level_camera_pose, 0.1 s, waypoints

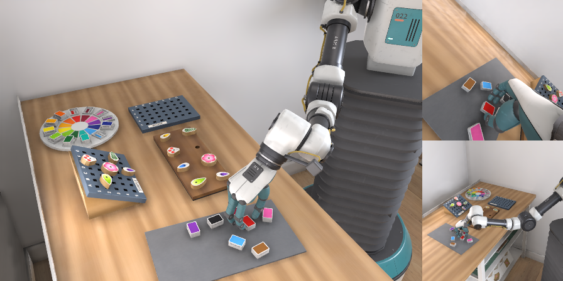R 90 673 634, 0 100 0, -83 0 -56, 28, tips 15 27 124, 24 70 125, 6 71 125, -10 40 66, -21 39 59. Base. Camera 703, 1 58 81, 100 -1 0
R523668408500600500417500444028t500500500i500500500m500500500r500500500l500500500 B500500500

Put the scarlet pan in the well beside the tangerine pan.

R523670409500600500417500444032t500496501m500501500r499501500
